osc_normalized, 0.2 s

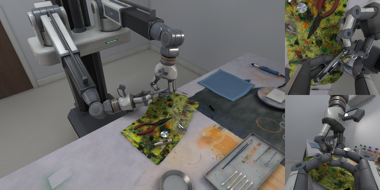R 681 28 67, 45 87 22, 81 -50 32, 0, tips 0 -10 130, 12 11 132, -12 0 126. L 694 60 53, 3 -20 -98, -94 -33 4, 0, tips 0 2 126, 12 1 128, -12 -1 128. Camera 1149 -351 543, -65 44 -62, 59 81 -3

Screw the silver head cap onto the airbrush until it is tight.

[0.000, 0.000, 0.000, 0.000, 0.000, 0.000, 1.00, 0.000, 0.000, 0.000, 0.000, 0.000, 0.000, 0.000, 0.000, 0.000, 0.000, 0.000, 0.000, 0.000, 0.000, 0.000, 0.41, 0.000, 0.083, 0.019, 0.000, -0.116, 0.013, 0.000, -0.071, 0.007]
